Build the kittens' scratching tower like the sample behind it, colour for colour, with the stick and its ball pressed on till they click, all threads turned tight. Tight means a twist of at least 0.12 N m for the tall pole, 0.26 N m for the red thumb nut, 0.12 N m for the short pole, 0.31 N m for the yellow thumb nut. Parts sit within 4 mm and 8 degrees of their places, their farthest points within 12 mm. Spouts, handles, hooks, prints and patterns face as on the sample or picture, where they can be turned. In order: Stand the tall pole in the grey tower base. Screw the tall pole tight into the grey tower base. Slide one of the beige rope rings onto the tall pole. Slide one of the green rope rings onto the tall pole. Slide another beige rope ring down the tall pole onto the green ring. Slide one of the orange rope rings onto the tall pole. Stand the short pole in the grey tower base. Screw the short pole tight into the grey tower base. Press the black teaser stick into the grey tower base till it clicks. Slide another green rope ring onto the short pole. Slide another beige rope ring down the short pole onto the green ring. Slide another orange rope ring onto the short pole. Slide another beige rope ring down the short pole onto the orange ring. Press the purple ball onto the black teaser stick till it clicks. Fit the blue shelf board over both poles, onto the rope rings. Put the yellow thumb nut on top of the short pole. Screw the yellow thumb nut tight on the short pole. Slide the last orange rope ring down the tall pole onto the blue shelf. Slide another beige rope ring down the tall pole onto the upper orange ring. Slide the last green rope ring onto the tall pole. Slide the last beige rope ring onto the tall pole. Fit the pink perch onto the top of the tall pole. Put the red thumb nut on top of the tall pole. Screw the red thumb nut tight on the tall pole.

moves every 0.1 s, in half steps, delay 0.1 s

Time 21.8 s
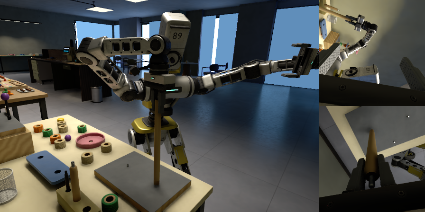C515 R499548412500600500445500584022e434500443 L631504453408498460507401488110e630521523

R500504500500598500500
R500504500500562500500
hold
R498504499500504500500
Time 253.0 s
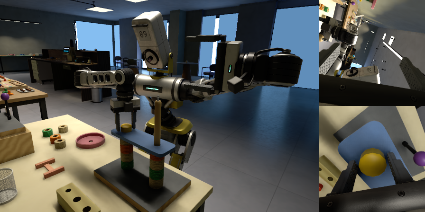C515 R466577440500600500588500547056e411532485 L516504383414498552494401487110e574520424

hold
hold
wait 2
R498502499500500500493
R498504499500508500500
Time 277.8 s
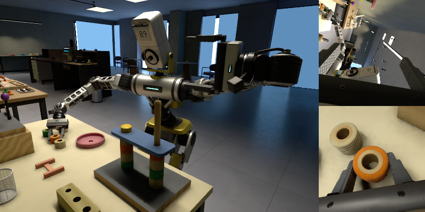C515 R353625508514564424402500482054e394556591 L516504383414498552494401487110e574520424

hold
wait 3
R500486500
R503470499e507488511
R514452492e509482515
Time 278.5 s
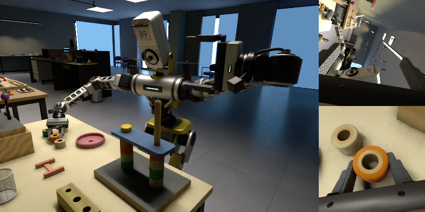C515 R353623508514564424402500482054e394556591 L516504383414498552494401487110e574520424

R528438482500498500500e515482521
R547434471500494500500e516492520
R566440459500492500500
R576442451498492499500
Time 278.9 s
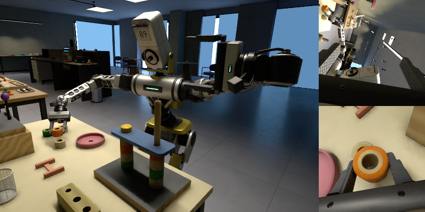C515 R361611503516564425402500479054e397553595 L516504383415498552494401487110e574520424

R581444450498490499500
R582444448500490500500
R584444446500490500500
R584446446500490500500e486498484
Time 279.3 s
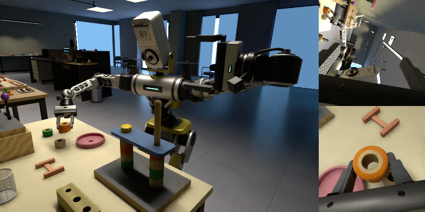C515 R379599492521564426404500473054e398551597 L516504383414498552494401487110e574520424

R582446448498490499500
R582444448498490499500
R584446449500490500500
R584446446500492500500
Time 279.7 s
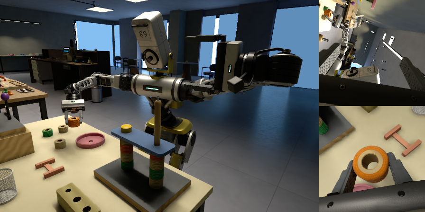C515 R397587481526564428406499466054e394549593 L516504383414498552494401487110e574520424

R582444448498492499500
R582444448499490497500
R584446449501490498500
R585446447500492500500
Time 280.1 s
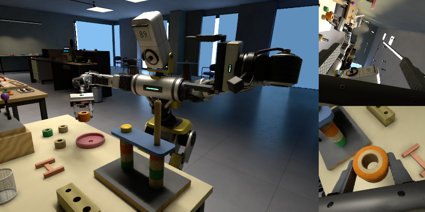C515 R414575469531564430409500459054e386546581 L516504383414498552494401487110e574520424

R582444448498492499500e471460411
R582444448498490499500e477454405
R582444448500490500500e484450402
R582446448500492500500
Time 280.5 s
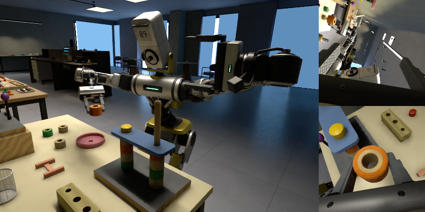C515 R435562457536565433412500452054e379535556 L516504383414498552494401487110e574520424

R582446448498492499500
R582446448498490499500
R582444448498490499500
R584444449500490500500e534444408
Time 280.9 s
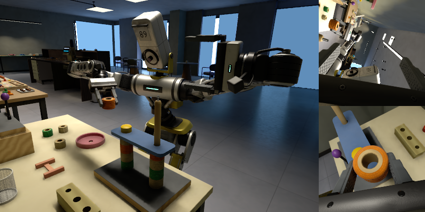C515 R450551447540564435415499447054e380527539 L516504383414498552494401487110e574520424

R583446451500492500500
R581446450498492499500
R582444448498490499500
R582444448500490500500
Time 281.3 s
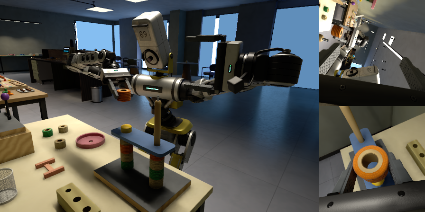C515 R468540436544564438419500442054e389516519 L516504383414498552494401487110e574520424

R579448450500492500500
R567454457498492499500
R555462466498494499500
R538474477498496499500e535482475
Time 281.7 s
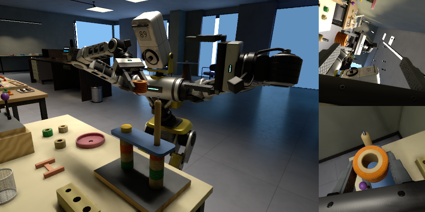C515 R484529426548565441423500436054e402510504 L516504383414498552494401487110e574520424

R523484486
R509492494
hold
hold
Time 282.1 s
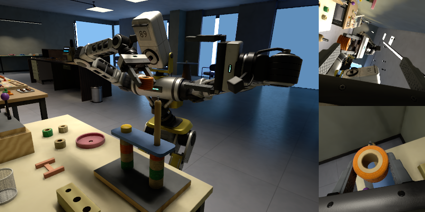C515 R489526423549564441423499436054e407507500 L516504383414498552494401487110e574520424

R508500491
R518502478
R532502461
R540502452500498500500
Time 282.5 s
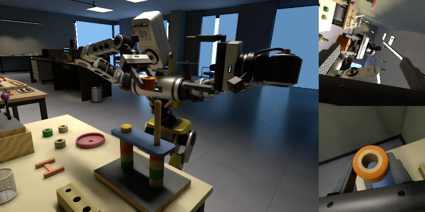C515 R492526420549564441424500436054e409507498 L516504383414498552494401487110e574520424

R543506451
R536514459501500498500
R520526475
R508538491
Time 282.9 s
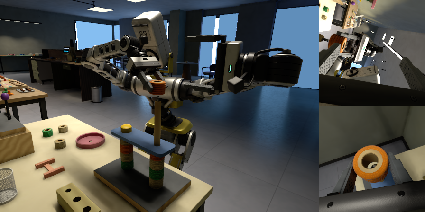C515 R500530410550565442424500435054e420509489 L516504383414498552494401487110e574520424

R501552498
R500566500
R499588502
R499604502
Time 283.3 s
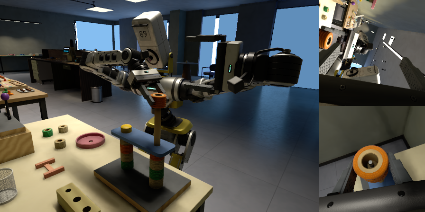C515 R500544410550564442424500435054e417514488 L516504383414498552494401487110e574520424

R500610500
R500608500e499530487
R499598502e500526488
R500582500e503526488
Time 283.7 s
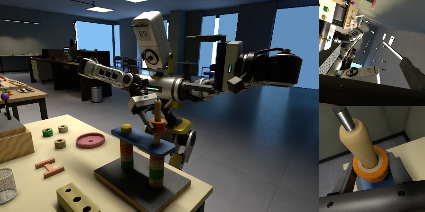C515 R500565410550564442424500435054e416519486 L516504383414498552494401487110e574520424

R500556500
R500532500
R499514502
hold
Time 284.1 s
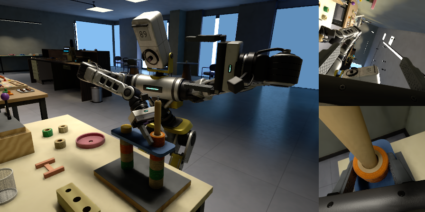C515 R500575410550564442424500435054e416524484 L516504383414498552494401487110e574520424

hold
R500502500502500501518
hold
hold
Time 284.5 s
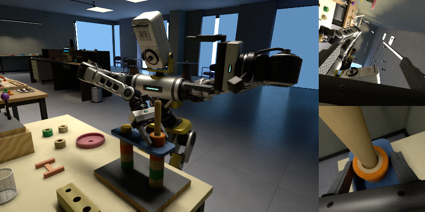C515 R500576410550564442424500435072e416524484 L516504383414498552494401487110e574520424

hold
R499498502
R492494509
R483486520
R466476535
